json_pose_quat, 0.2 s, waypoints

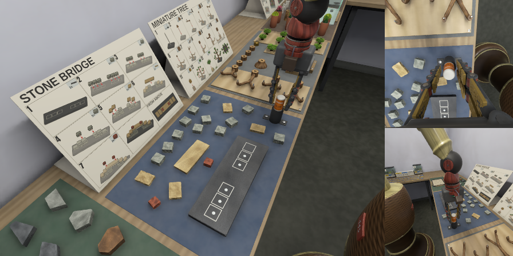R 472 -276 87, 1 0 -100, -100 0 -1, 38. Base. Camera 397 365 545, 39 -60 -70, -86 -51 -4
{"arm": {"position": [0.472, -0.276, 0.087], "rotation": [0.003, -0.707, 0.707, -0.003], "gripper": 0.038}, "base": [0.000, 0.000, 0.000]}

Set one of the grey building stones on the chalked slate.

{"arm": {"gripper": 0.043}}
